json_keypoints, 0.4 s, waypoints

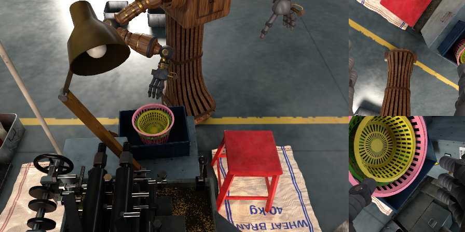R 369 -483 885, 42 -52 -75, 46 -58 67, 78, tips 0 -49 145, 23 48 147, 0 48 147, -23 48 147. L 665 -37 1308, 0 0 -100, 0 -100 0, 126, tips 0 76 145, 23 -74 147, 0 -74 147, -23 -74 147. Camera 1366 -953 1998, -56 33 -76, 51 86 0
{"right": {"points": [319.0, -421.2, 974.9, 346.7, -454.6, 852.7, 392.3, -512.0, 918.3], "thumb": [0.0, -48.6, 144.9], "index": [23.0, 47.6, 147.1], "middle": [0.0, 47.5, 146.7], "ring": [-23.0, 47.6, 146.8]}, "left": {"points": [664.6, -37.3, 1428.2, 664.5, -110.3, 1308.2, 664.7, 35.8, 1308.2], "thumb": [0.0, 75.8, 144.9], "index": [23.0, -74.1, 146.5], "middle": [0.0, -74.1, 146.5], "ring": [-23.0, -74.1, 146.5]}}

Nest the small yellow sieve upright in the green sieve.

{"right": {"points": [320.6, -421.1, 974.6, 347.7, -454.2, 852.0, 393.7, -512.1, 917.9], "thumb": [0.0, -49.0, 144.8], "index": [23.0, 48.0, 147.0], "middle": [0.0, 47.9, 146.5], "ring": [-23.0, 48.0, 146.8]}, "left": {"points": [665.9, -38.5, 1427.4, 665.6, -111.4, 1307.3, 666.0, 34.7, 1307.4]}}
